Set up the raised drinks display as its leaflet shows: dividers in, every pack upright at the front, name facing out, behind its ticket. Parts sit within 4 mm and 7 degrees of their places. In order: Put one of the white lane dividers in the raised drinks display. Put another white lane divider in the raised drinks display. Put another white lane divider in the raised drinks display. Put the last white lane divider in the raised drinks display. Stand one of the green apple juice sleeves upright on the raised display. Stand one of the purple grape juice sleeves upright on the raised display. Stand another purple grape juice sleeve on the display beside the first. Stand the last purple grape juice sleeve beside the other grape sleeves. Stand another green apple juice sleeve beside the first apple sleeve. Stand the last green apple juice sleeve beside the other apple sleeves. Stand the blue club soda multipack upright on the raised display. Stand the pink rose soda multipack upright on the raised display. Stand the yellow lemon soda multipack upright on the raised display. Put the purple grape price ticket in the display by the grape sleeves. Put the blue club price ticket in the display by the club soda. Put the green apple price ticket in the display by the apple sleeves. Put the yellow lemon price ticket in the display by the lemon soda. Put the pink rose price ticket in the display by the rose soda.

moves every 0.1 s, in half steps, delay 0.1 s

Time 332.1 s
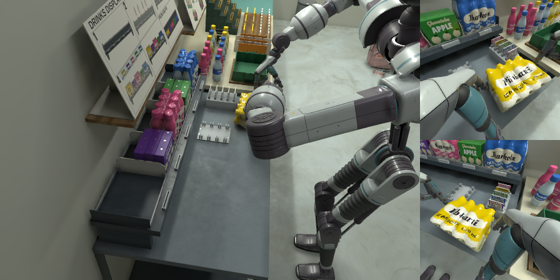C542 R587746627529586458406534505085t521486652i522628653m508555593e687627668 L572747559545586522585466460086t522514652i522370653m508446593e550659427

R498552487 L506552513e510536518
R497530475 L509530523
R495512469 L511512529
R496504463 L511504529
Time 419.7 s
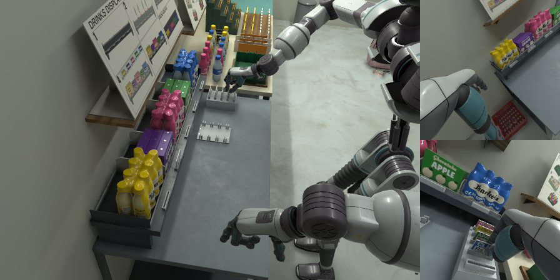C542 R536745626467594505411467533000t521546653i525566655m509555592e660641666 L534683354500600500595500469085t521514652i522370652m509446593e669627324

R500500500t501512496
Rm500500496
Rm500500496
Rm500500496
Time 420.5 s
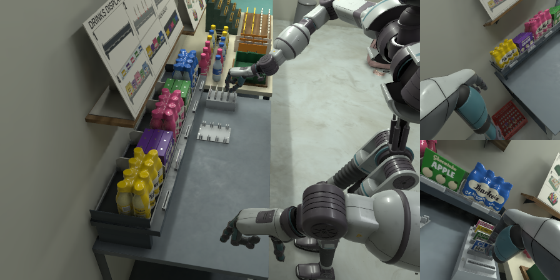C542 R536745626467594505411467533000t521548652i525566654m509554583e660641666 L534683354500600500595500469085t521514652i522370652m509446593e669627324

Rm500500497
hold
Rm500501498
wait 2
R500484500
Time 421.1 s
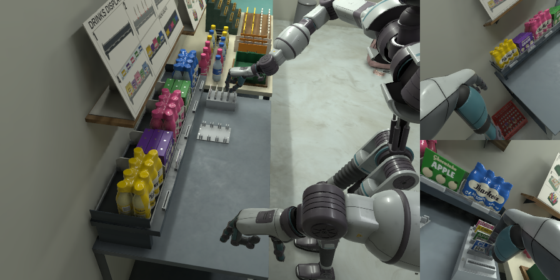C542 R536745626467594505411467533000t521548652i525566654m509555579e660641666 L534683354500600500595500469085t521514652i522370652m509446593e669627324

R500464500
R498442501e516472506
R497428500e519466506
R481418497498500501500
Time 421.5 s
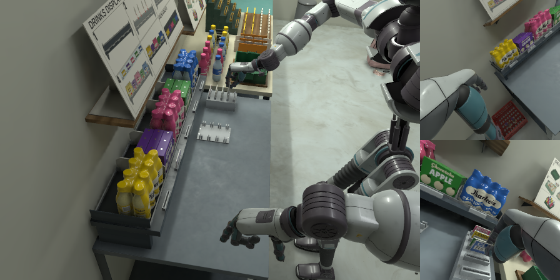C542 R536734626467594505412467533000t521548652i525566654m509555579e664636667 L534683354500600500595500469085t521514652i522370652m509446593e669627324

R461416493496500501500
R439422489493500500500
R423434483491498501500
R411452481491498501500
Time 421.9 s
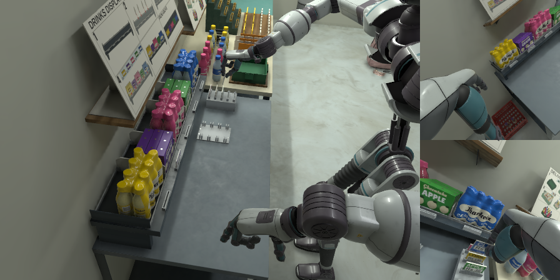C542 R524718623466594500412468534000t521548652i525566654m509555579e660633667 L534683354500600500595500469085t521514652i522370652m509446593e669627324

R407470482491498501500e428500487
R416496485491498501500
R431520492492500503500
R452532497496500501500
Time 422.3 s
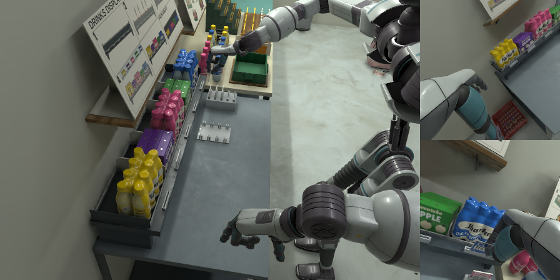C542 R507716620465594494411470535000t521548652i525566654m509555579e646635664 L534683354500600500595500469085t521514652i522370652m509446593e669627324

R465528502498500501500
R481514504
R494506502
hold
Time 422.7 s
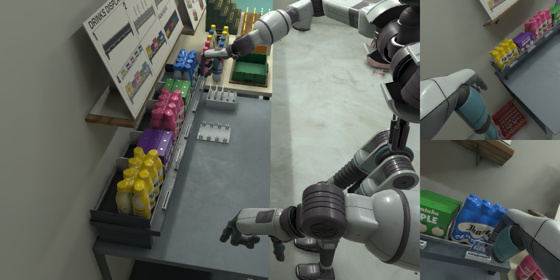C542 R501720620465593493411470535000t521548652i525566654m509555579e641637662 L534683354500600500595500469085t521514652i522370652m509446593e669627325

hold
hold
hold
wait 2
Rt502510497i501491497m500501500
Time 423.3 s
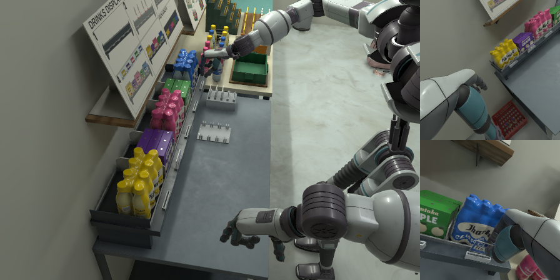C542 R502720620465593493412470535000t521548652i525566654m509555579e641637662 L534683354500600500595500469085t521514652i522370652m509446593e669627325

hold
hold
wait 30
R497510500499502498500t503511496
R497520500497504500500
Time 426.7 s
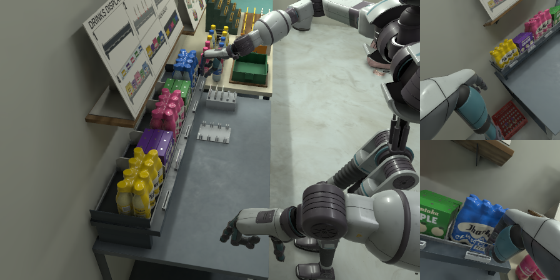C542 R502720620465593493412470536000t521548653i525566654m509556579e641638662 L534683354500600500595500469085t521514652i522370652m509446593e669627324

R497522500
R498516501
R500512503503500500500
R500510503504500499500
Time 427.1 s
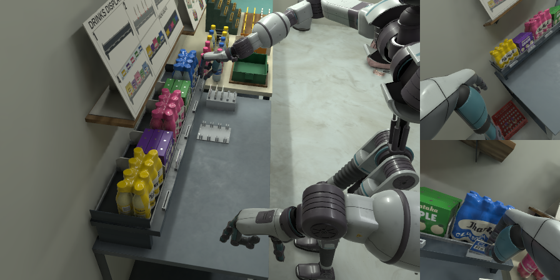C542 R501724620465593493412470537000t522548652i525566654m509556579e640640661 L534683354500600500595500469085t521514652i522370652m509446593e669627325

R498506501506502498500
R497506500506502498500
R498508497507502500500e487498495
R496508498509502499500
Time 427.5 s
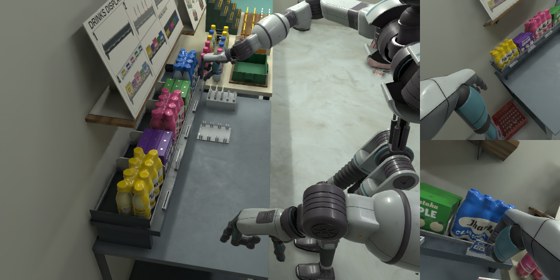C542 R501725620466594497412469537000t522548652i525566654m509556579e638640660 L534683353500600500595500469085t521514652i522370652m509446593e669627324

R496508498509502499500
R495512496506500498500
R495510496506500498500
R496508498507502500500
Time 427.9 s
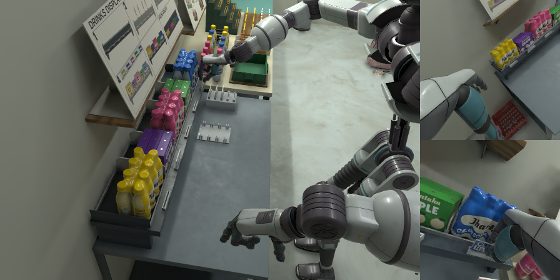C542 R500727620467594502412468536000t522548652i525566655m509556579e635640659 L534683354500600500595500469085t521514652i522370652m509446593e669627324

hold
R499504498
hold
hold
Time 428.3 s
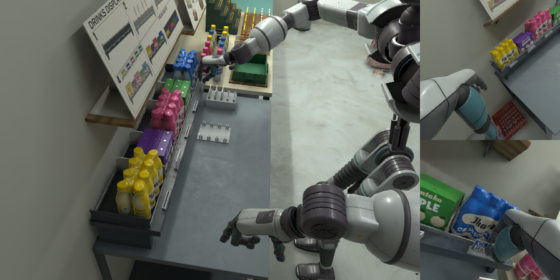C542 R500727619467594505413467536000t522548652i525566655m509556579e634641659 L534683354500600500595500469085t521514652i522370652m509446593e669627324

hold
hold
hold
hold
hold
hold
hold
hold
hold
hold
hold
Rt502510497
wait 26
Rt501507498i501492498
Rt500502499i500497499
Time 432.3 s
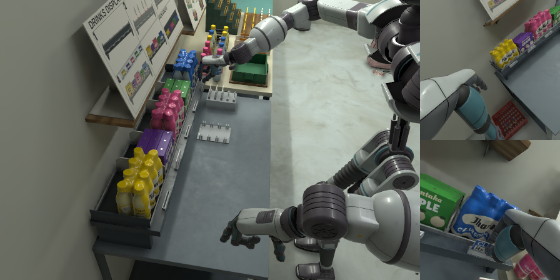C542 R500727619467594505413467536000t521548652i525567655m509556579e634641659 L534683354500600500595500469085t521514652i522370652m509446593e669627324

Rt500499500i500500499
Ri500501500
Rt500499500i500501500
Ri500501500
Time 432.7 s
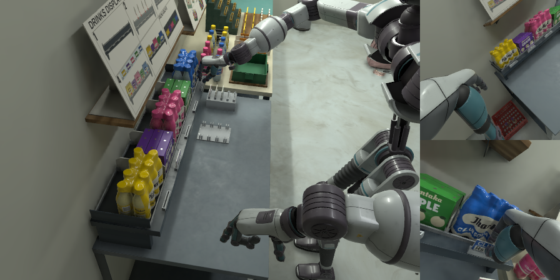C542 R499727619467594505413467536000t521547652i525569655m509556579e634641659 L534683354500600500595500469085t521514652i522370652m509446593e669627324

Rt501497500i500502499
Rt501495500i500504499
Ri499504500
Ri499504500m500500502
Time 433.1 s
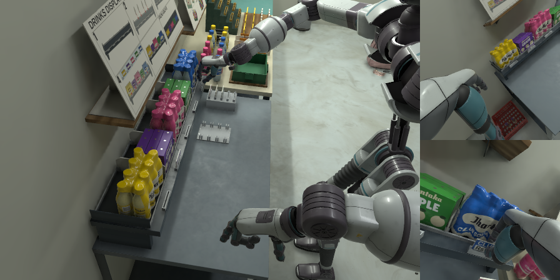C542 R499728619467594505413467536000t522544652i525571654m509556579e634641659 L534683354500600500595500469085t521514652i522370652m509446593e669627324

Ri499503501m500498508
Rt500500501m500499505
Rm500499508
Rm500501505
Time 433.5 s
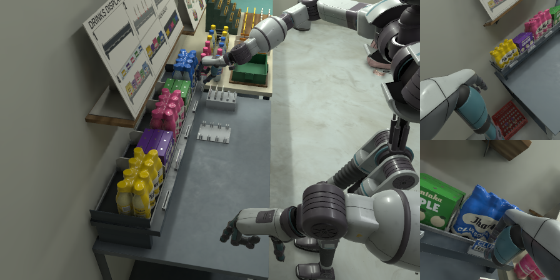C542 R499728619467594505413467536003t522542653i524575655m509555585e634641659 L534683354500600500595500469085t521514652i522370652m509446593e669627324

Rm500501505
Rm500500503
Rt500499500m500500502
Rm500499503
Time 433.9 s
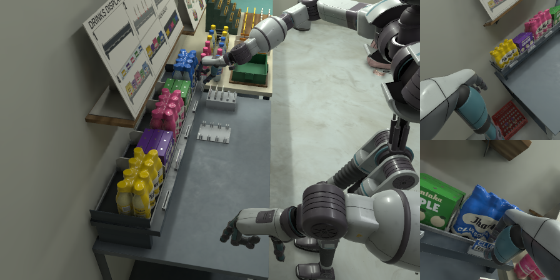C542 R499728619467594505413467536003t522541653i524575655m509555591e634641659 L534683354500600500595500469085t521514652i522370652m509446593e669627324

hold
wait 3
R500496500
R502480499t500499500i500502500
R506464501
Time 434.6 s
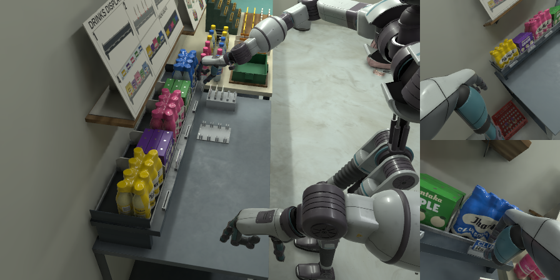C542 R499726619466594505413467535004t522541653i524575655m509554593e635640659 L534683354500600500595500469085t521514652i522370652m509446593e669627324

R524456503
R547462504499498498500
R568490514
R584522527500498500500e571488521
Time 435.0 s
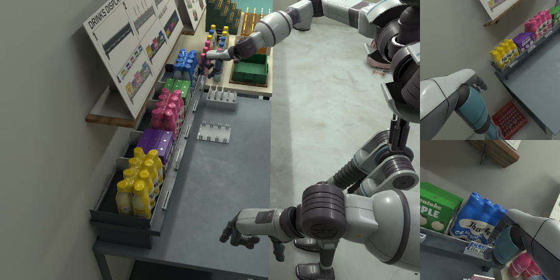C542 R508719620467594504412467535005t522540653i524577655m509554593e644637663 L534683354500600500595500469085t521514652i522370652m509446593e669627324

R591540532502498499500
R585540531
R565548523500498500500
R541550513
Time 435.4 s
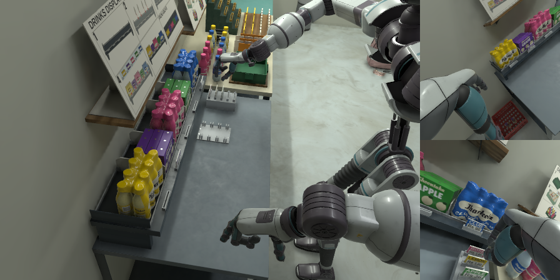C542 R526728626466594505412467534005t522540653i524577655m509554593e658636666 L534683354500600500595500469085t521514652i522370652m509446593e669627324

R517548507
R504540502
R499524498
hold
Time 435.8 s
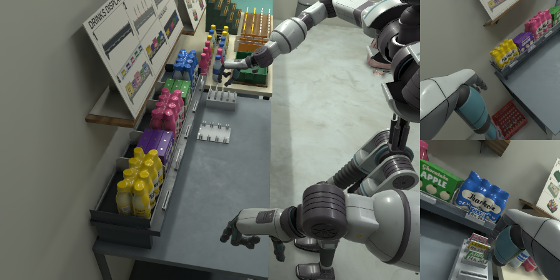C542 R528736627467594505412467533005t522540653i524577655m509554593e658639666 L534683354500600500595500469085t521514652i522370652m509446593e669627324

hold
hold
hold
hold
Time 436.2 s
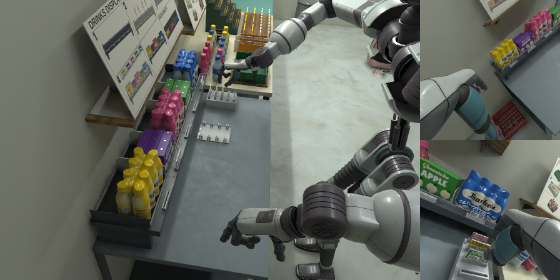C542 R528736627467594505412467533005t522540653i524577655m509554593e658639666 L534683354500600500595500469085t521514652i522370652m509446593e669627324

hold
hold
hold
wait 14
R502518499500498500500
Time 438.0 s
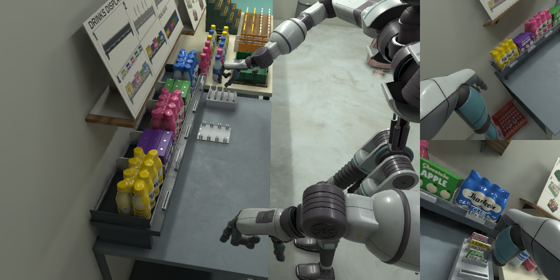C542 R528736627467594505412467533005t522540653i524577655m509554593e658639666 L534683354500600500595500469085t521514652i522370652m509446593e669627324

R500536497e485510496
R500544497
R499534498
R501522502
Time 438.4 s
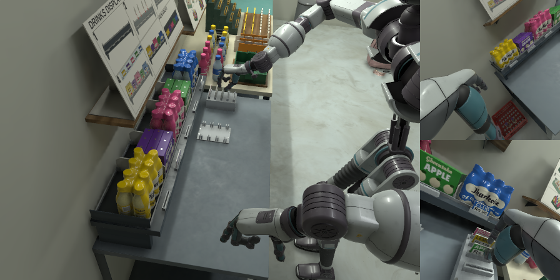C542 R528744627467594504411467532005t522540653i524577655m509554593e655642665 L534683354500600500595500469085t521514652i522370652m509446593e669627324

hold
hold
hold
hold
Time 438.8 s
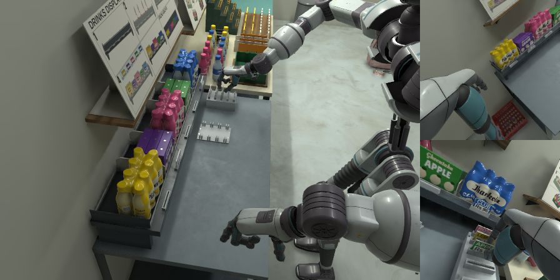C542 R528745627467594504411467533005t522540653i524577655m509554593e655642665 L534683354500600500595500469085t521514652i522370652m509446593e669627324

Rt500501500i500499500
Rt500505500i501495500
hold
Rt500505500i501494500
Rt500505500i500495500
Rt500504500i500495500
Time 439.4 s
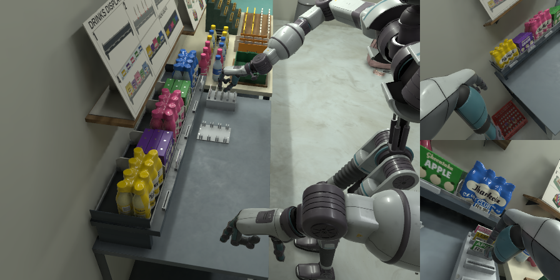C542 R528745627467594504411467533000t522545653i525571655m509554593e655642665 L534683354500600500595500469085t521514652i522370652m509446593e669627324

Rt499504500i500494500
Rt500501499i501498499
Rt500505498i501494498m500500498
Rt501510496i502491496m500499496
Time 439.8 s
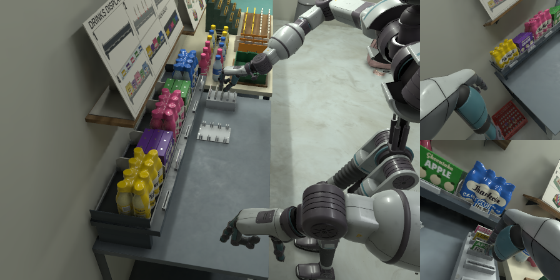C542 R528745627467594504411467533000t521547653i525568655m509554593e655642665 L534683354500600500595500469085t521514652i522370652m509446593e669627324

Rt501512496i501489496
Rm500500496
Rm500500496
Rm500500496
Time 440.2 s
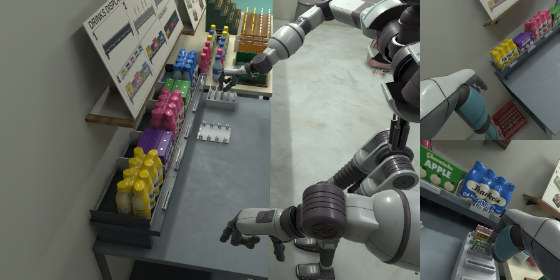C542 R528745627467594504411467533000t521548653i525567655m509554588e655642665 L534683354500600500595500469085t521514652i522370652m509446593e669627324

Rm500500496
hold
Rm500500496
hold
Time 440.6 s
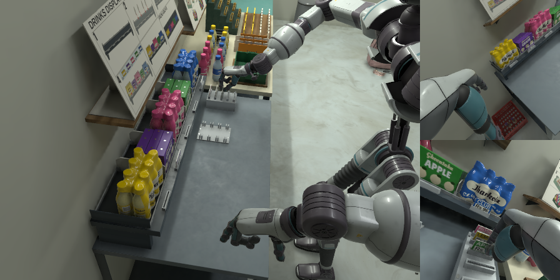C542 R528745627467594504411467533000t521548653i525567655m509554584e655642665 L534683354500600500595500469085t521514652i522370652m509446593e669627324

Rm500500496
hold
Rm500501498
hold
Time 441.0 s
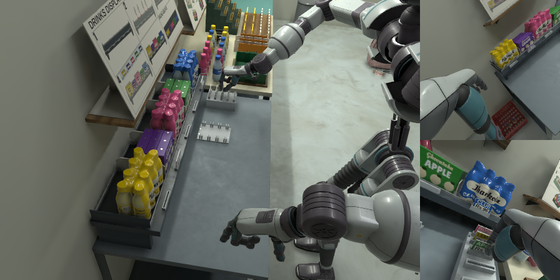C542 R528745627467594504411467533000t521548653i525567655m509554579e655642665 L534683354500600500595500469085t521514652i522370652m509446593e669627324

hold
R500480500
R500458500
R499436498
R494428492
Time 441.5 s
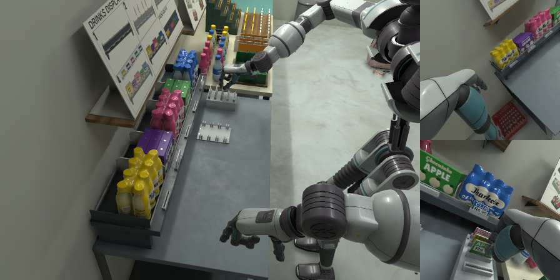C542 R528739627467594504411467533000t521549653i525567655m509555579e658639666 L534683354500600500595500469085t521514652i522370652m509446593e669627324

R478438462497500500500e490482502
R464458430494500499500e457496494
R453472411494498499500e436510486
R449474406496498501500e431514482
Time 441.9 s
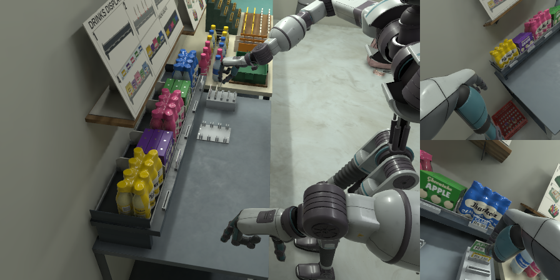C542 R523727617466594502411468533000t521549653i525567655m509555579e651638664 L534683354500600500595500469085t521514652i522370652m509446593e669627324

R452476407496500501500e426514478
R454476406496500501500e424512475
R454474406494500502500t503511497m500501500e423512471
R452476407e424514468
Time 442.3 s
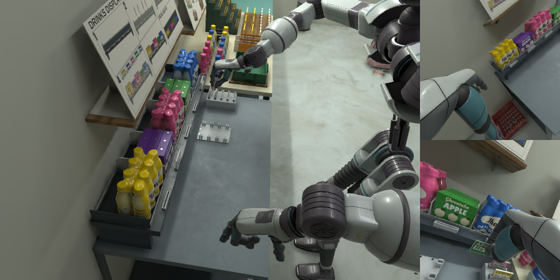C542 R513722596466594498411469534000t521549653i525567655m509555579e635641659 L534683354500600500595500469085t521514652i522370652m509446593e669627324

R453478408496498501500e427514465
R454478413496498501500e429512464
R455486429494500502500e437510466
R456498448496500501500
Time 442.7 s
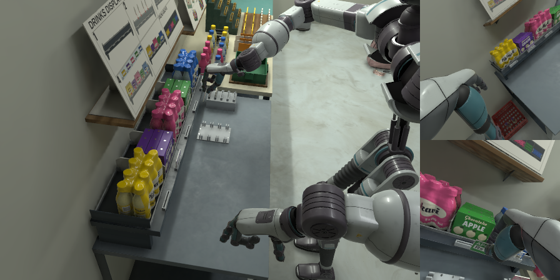C542 R503717577466594495411469535000t522549653i525567655m509556579e620643652 L534683354500600500595500469085t521514652i522370652m509446593e669627324

R460508474
R469516495
R483514504498500501500
hold
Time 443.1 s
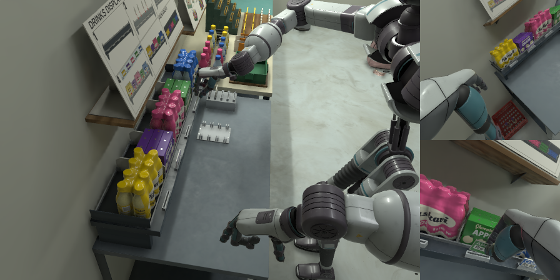C542 R495719573466594493411470535000t522549653i525567655m509556579e614646648 L534683354500600500595500469085t521514652i522370652m509446593e669627324

hold
hold
hold
hold
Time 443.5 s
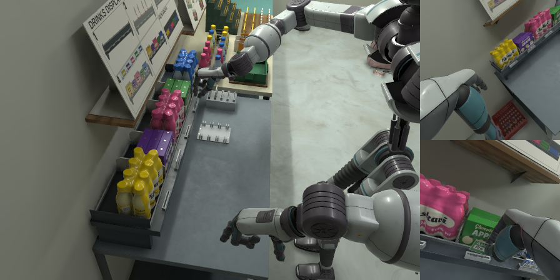C542 R495719573465593493411470535000t522549653i525567655m509556579e614646648 L534683354500600500595500469085t521514652i522370652m509446593e669627324

hold
hold
R500500500
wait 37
R498510501500498500500
R498520501497496500500
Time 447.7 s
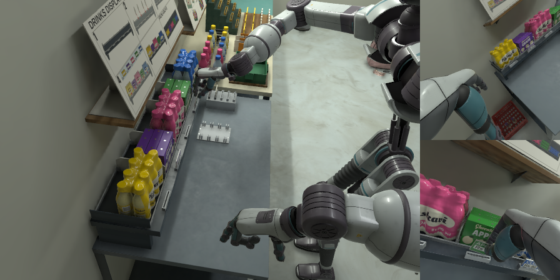C542 R495720573465593493411470535000t522549653i525567655m509556579e614646648 L534683354500600500595500469085t521514652i522370652m509446593e669627324

R498522501497496500500
R497514502
R497510502503500500500
R500508503
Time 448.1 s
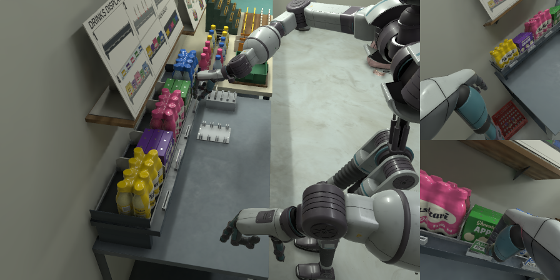C542 R494724573466593491411470533000t522549653i525567655m509556579e615648647 L534683354500600500595500469085t521514652i522370652m509446593e669627324

R500506500504500499500
R499506498507502500500e487496492
R496508498509502499500
R494508499509502499500
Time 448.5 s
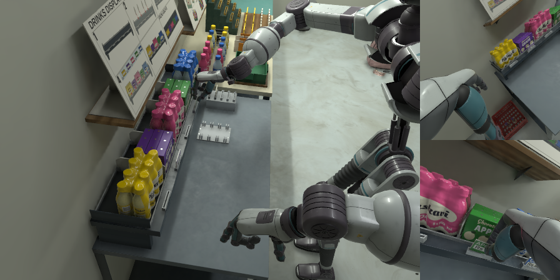C542 R494724573466594495411469533000t522549653i525567655m509556579e612647646 L534683354500600500595500469085t521514652i522370652m509446593e669627324

R495510496506502498500
R495510496506502498500
R495510496507500500500
R495508496507500500500
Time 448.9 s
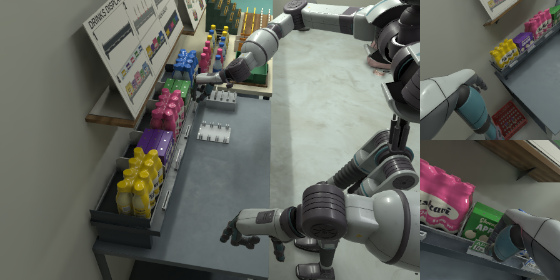C542 R493726572467594500411469532000t522549653i525567655m509556579e610648644 L534683354500600500595500469085t521514652i522370652m509446593e669627324

hold
hold
hold
hold
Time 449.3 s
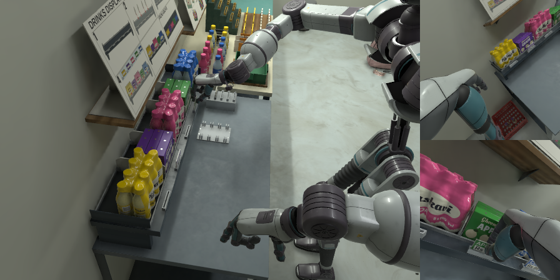C542 R493727572467594503411468532000t522549653i525567655m509556579e609648643 L534683354500600500595500469085t521514652i522370652m509446593e669627324

hold
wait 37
Rt501505498i501495498
Rt499500500i500499500
Rt500499500i500501500
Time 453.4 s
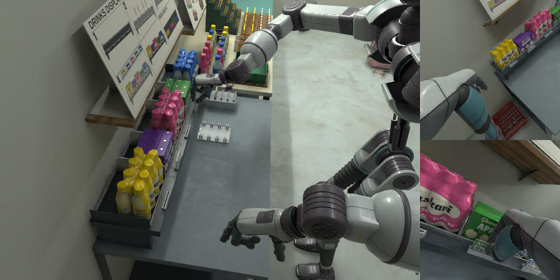C542 R493727572467594503411468531000t522549653i525568655m509556579e609648643 L534683354500600500595500469085t521514652i522370652m509446593e669627324

Rt500499500
Rt501499500i500501500
Rt501499500
Rt500495500i499505499m500500501
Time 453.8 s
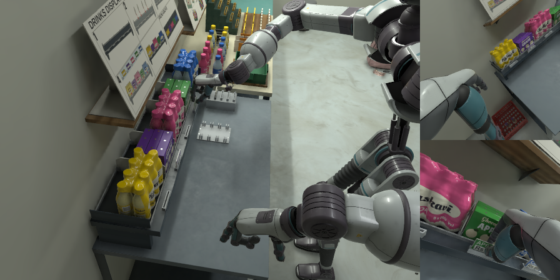C542 R493727572467594503411468532000t522547653i524570655m509556579e609649643 L534683354500600500595500469085t521514652i522370652m509446593e669627324

Rt500493500i499506499m500501504
Ri499505500m500500506
Rt500498500m500499510
hold
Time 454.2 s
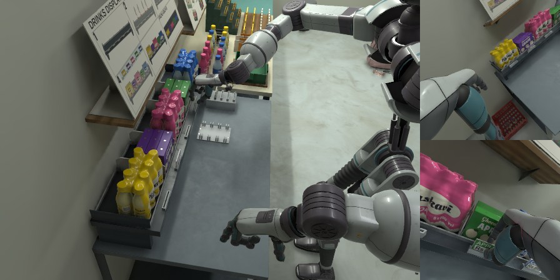C542 R493727572467594503411468531004t521541653i524575655m509555585e609649643 L534683354500600500595500469085t521514652i522370652m509446593e669627324

Rm500501504
Rm500500503
hold
Rm500499503
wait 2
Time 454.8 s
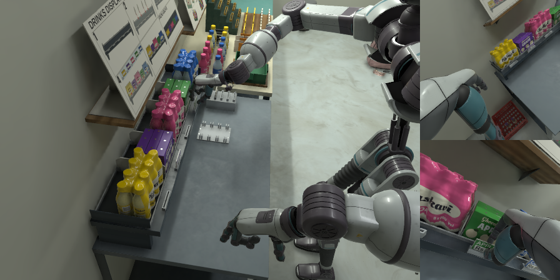C542 R493727572467594503411468531003t522541653i524575655m509555593e609649643 L534683354500600500595500469085t521514652i522370652m509446593e669627324

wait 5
R500480500t500498500i500501500
R506460501
R520444508e517470520
R536446521e531466530
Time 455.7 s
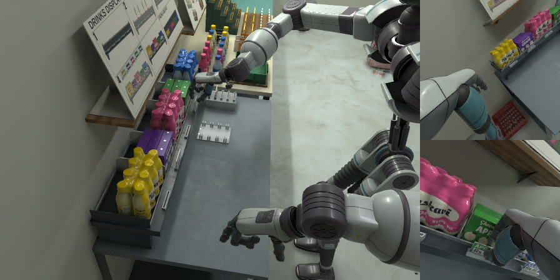C542 R493721572467594502411468531005t521540653i524576655m509555593e611645645 L534683354500600500595500469085t521514652i522370652m509446593e669627324

R541456555502502499500e553466541
R541474583e572472547
R540490599e582476548
R542504602e584482544
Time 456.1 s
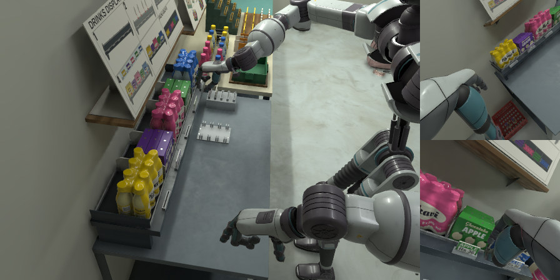C542 R502713585467594504411468532006t521539653i524576655m509555593e625639655 L534683354500600500595500469085t521514652i522370652m509446593e669627324

R539510602e583484539
R540520599500502500500e580488534
R539524597e575490528
R540530596e572492523
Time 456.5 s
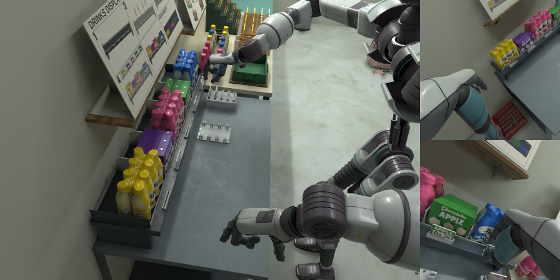C542 R511716606467594504411468533006t521539653i524576655m509555593e642636662 L534683354500600500595500469085t521514652i522370652m509446593e669627324

R538538593e564494519
R535550585e550500512
R525556561
R515558539
